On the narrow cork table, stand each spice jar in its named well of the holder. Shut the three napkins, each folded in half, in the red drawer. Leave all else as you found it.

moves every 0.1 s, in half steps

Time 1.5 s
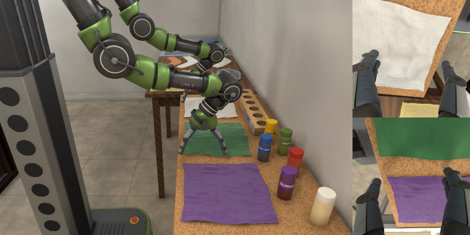C527 R523623433500600500600500504126t500425646i512574647m488574647e462537413 L526622540500600500400500496126t500575645i512426647m488426647e465533524

R498498498t500501500i500499500m500499500 L498498498t500499500i500501500m500501500
R500496496502502496500t500509500i500491500m500491500 L500494500500498496500t500491500i500509500m500509500
R502490492504506492500t500512500i500488500m500488500 L502490502498494492500t500488500i500512500m500512500
R506482488506512486500t500511500i500489500m500489500 L504482504496490484500t500489500i500511500m500511500
R508472484507518482500t500510499i500490499m500490499 L506476506493486478500t500489500i500511500m500511500
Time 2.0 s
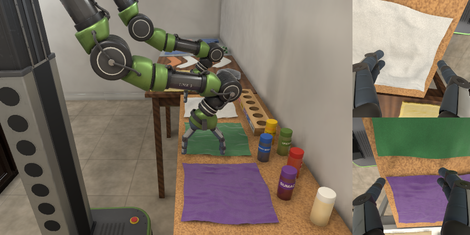C527 R524622432503600501600497502109t500436646i512562647m488562647e460538412 L526621540503600499400503493110t500564646i512437647m488437647e463534524

R509468480511522476500t500511500i500489500m500489500 L508470508491482474500t500489500i500511500m500511500
R513464476513526474500t500511500i500489500m500489500 L510466510491478470500t500489500i500511500m500511500
R515462472515530472500t500512500i500488500m500488500 L512464510489476468500t500489500i500511500m500511500
R517460469515532472500t500502500i500500499m500500499 L514464512489474468500t500489500i500510500m500510500
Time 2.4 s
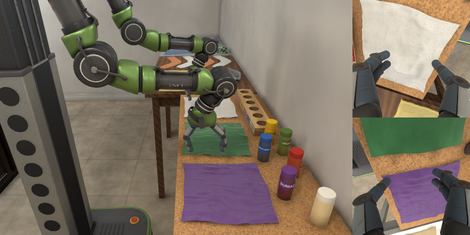C527 R526617428517598506598484488084t500449646i512550647m488550647e451541408 L528616541519598496403517482085t500552646i512450647m488450647e454538524

R519462467515532472500t500509500i500493500m500493500 L516464512487472468500i500506500m500506500
R521464465517534473500t500503500i500496500m500496500 L516466514485472470500t500498500
R523468465517534475500t500504500 L518466513483470472500t500494500i500505500m500505500
R523468463519536477500t500507499i500494500m500494500 L518468513481468477500t500483498i500514499m500514499
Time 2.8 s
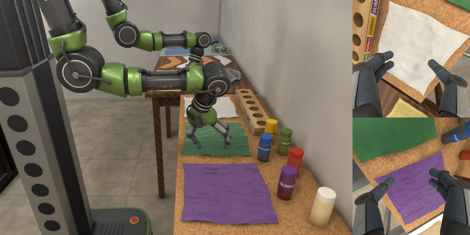C527 R530611423533594511591472468073t500454646i512545647m488545647e442543405 L532611543535593492411531466071t500545646i512456647m488456647e447540524

R523470463519536479500t500518498i500486499m500486499 L520468515481468479500t500495500i500504500m500504500
R523470463519536479500t500505500i500495500m500495500 L520470515481466481500t500504500i500498500m500498500
R525472463519536481500t500495500i500503500m500503500 L520472515479466481500i500493500m500493500
R525472461519536481500 L520472515479466481500
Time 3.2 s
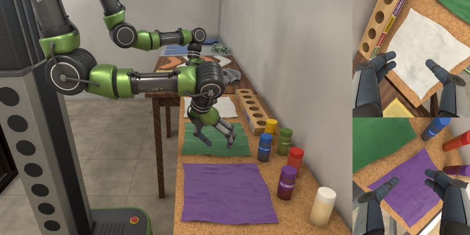C527 R535607418545588512579467448058t500462645i512538647m488538647e437544404 L536606546547588491423536447065t500541646i512459647m488459647e444541525

R527474461521536481500 L518472515477466483500
R527474461521536481500i500502500m500502500 L520474515477466483500
R527474461521536481500 L518476515478466485500
R527476459522536483500 L521476517478466485500
